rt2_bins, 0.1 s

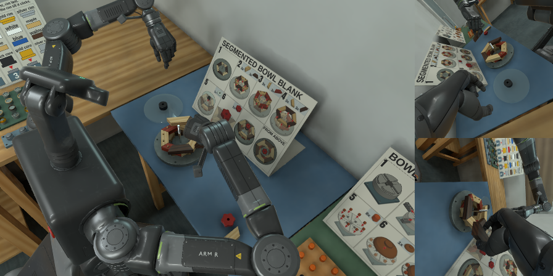R 407 -32 144, 52 18 -84, -38 92 -4, 11, tips 15 29 124, 15 65 125, 7 45 63, -10 42 56, -22 42 51. L 487 343 163, 0 1 -100, 1 100 1, 22, tips 15 -21 124, 15 -73 125, 6 -44 74, -10 -40 66, -21 -39 59. Base. Camera 59 -530 931, 36 50 -79, 80 -59 -1

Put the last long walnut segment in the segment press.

0 122 143 130 130 128 129 255 128 128 128 128 128 128 128 128 128 128 128 128 128 128 128 128 128 128 128 128 128 198 128 128 128 128 128 128 128 128 128 128 128 128 128 128 128 128 128 128
